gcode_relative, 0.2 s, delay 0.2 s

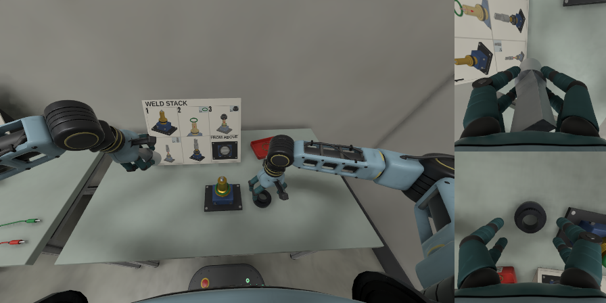R 389 -159 80, -1 0 -100, -20 98 0, 80, tips 19 -48 131, 19 48 131, -19 48 131, -19 -48 131. L 452 241 233, 44 -6 -90, -90 -5 -43, 29, tips 19 23 131, 19 -22 131, -19 -22 131, -19 23 131. Base. Camera 132 -3 605, 65 -3 -75, -5 -100 0

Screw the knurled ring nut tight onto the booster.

T1 G91 G1 X-0.1 Y0.5 Z0.3 A0.0 B0.0 C0.0 S80.5
T2 G91 G1 X0.0 Y0.0 Z0.0 A0.0 B0.0 C0.0 S14.2
